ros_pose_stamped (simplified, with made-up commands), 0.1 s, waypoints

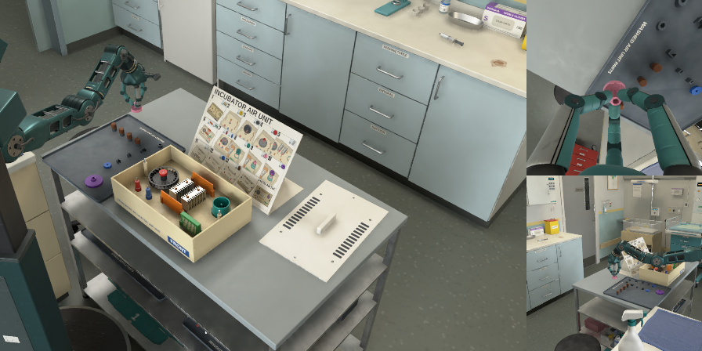R 692 -191 133, -2 1 -100, -87 50 3, 10, tips 0 -12 152, 13 7 152, -12 7 152. Base. Camera -1070 -787 1308, 76 4 -65, 9 -100 4
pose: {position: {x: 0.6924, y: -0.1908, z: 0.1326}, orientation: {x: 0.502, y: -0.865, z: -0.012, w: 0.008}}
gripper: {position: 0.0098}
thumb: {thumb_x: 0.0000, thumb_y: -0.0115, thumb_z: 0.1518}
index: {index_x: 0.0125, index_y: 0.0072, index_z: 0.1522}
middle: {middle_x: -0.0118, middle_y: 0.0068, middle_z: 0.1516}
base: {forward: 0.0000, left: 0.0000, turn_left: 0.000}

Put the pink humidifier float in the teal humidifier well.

pose: {position: {x: 0.6471, y: -0.2833, z: 0.1435}, orientation: {x: 0.426, y: -0.905, z: -0.014, w: 0.009}}
gripper: {position: 0.0000}
thumb: {thumb_x: 0.0000, thumb_y: -0.0016, thumb_z: 0.1467}
index: {index_x: -0.0011, index_y: -0.0005, index_z: 0.1442}
middle: {middle_x: 0.0003, middle_y: -0.0007, middle_z: 0.1447}
base: {forward: 0.0001, left: 0.0000, turn_left: 0.000}
